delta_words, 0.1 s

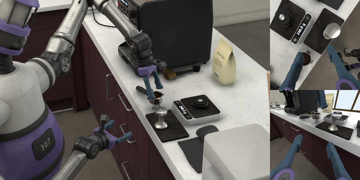R -85 1016 1407, 50 25 83, 79 26 -56, 71. L 59 940 1570, 28 95 -12, -42 1 -91, 68. Camera 1067, -1 51 86, 100 2 0

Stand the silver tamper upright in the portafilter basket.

R right 0 tipaway 0 L right 8 near 36 tipnear 1 ccw 9 open 2
